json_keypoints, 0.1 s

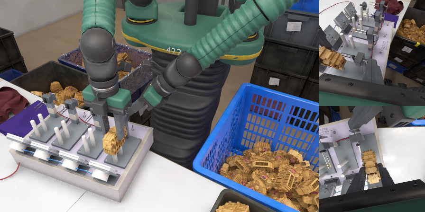R 567 -39 194, 0 0 -100, -4 100 0, 34. L 447 -59 168, 19 -67 -71, -98 -15 -12, 0. Camera 962 275 685, -71 -31 -63, -40 92 -1
{"right": {"points": [567.3, -39.4, 314.2, 568.2, -66.2, 194.1, 565.7, -11.8, 194.3]}, "left": {"points": [423.7, 21.4, 253.7, 437.0, -60.8, 166.7, 456.6, -57.7, 169.1]}}

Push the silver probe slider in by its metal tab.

{"right": {"points": [568.0, -39.8, 312.7, 568.4, -61.7, 192.6, 566.4, -17.3, 192.8]}, "left": {"points": [429.8, 21.6, 254.3, 443.0, -60.7, 167.3, 463.3, -57.4, 169.8]}}
